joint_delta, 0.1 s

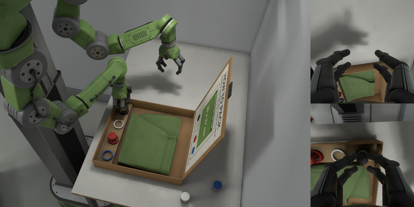R joints -64 -14 30 83 138 122 113, 230 114 90, 0 0 -100, 1 100 0, 23, tips 18 -19 146, 18 19 147, -18 19 146, -18 -20 146. L joints 20 -23 47 88 134 133 -74, 424 309 181, 12 0 -99, 99 -11 12, 59, tips 19 38 147, 18 -37 146, -18 -37 147, -18 37 147. Torso joints 840. Base. Camera 575 -666 1220, -14 58 -80, 97 23 0

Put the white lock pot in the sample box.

R503496503503497503493503t500497500i500503500m500503500r500497500 L499500501500499501500499i500500500m500499500r500500500 B500500500
